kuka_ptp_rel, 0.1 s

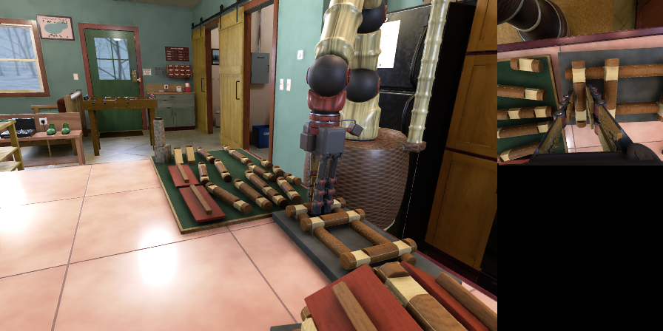R joints -20 15 32 96 0 36 42, 534 183 51, 0 0 -100, 39 92 1, 24. Torso joints 293. Camera 1075 524 331, -66 -69 -30, -73 68 1

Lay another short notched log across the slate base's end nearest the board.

PTP_REL {A1 0.06, A2 0.05, A3 -0.03, A4 -0.06, A5 0.14, A6 0.10, A7 -0.39}
GRIP(36.2)
